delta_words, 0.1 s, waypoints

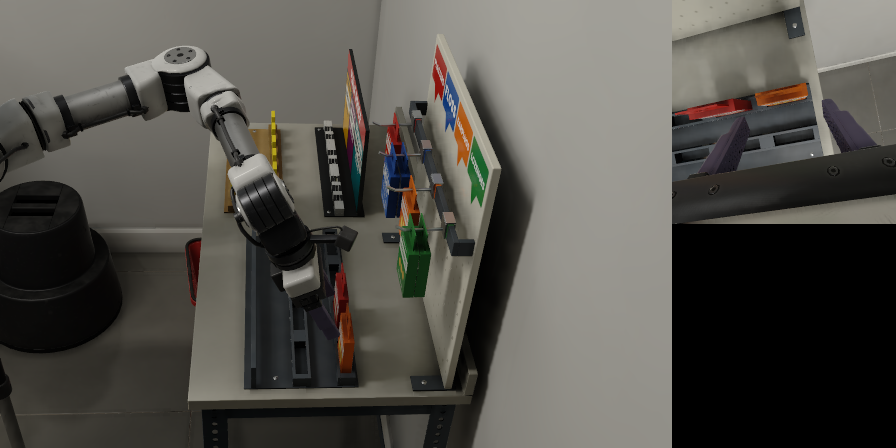R 43 847 887, 44 90 3, 8 0 -100, 80. Base. Camera 971, 4 61 79, 100 -6 0

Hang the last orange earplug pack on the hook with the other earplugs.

R right 10 down 20 away 1 tipleft 1 B500500500
